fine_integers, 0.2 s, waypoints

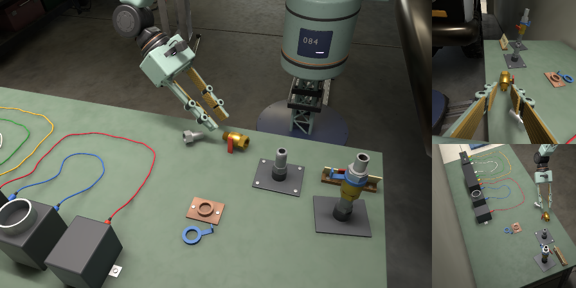R 738 -211 71, 21 70 -68, 96 -28 0, 41. Base. Camera 1398 53 680, -65 -26 -71, -32 95 -6
73820,-21062,7101,-20111,-15016,-8766,4082,0,0,0

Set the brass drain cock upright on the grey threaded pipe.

74097,-20388,5701,-20124,-15025,-8745,4083,6,4,1
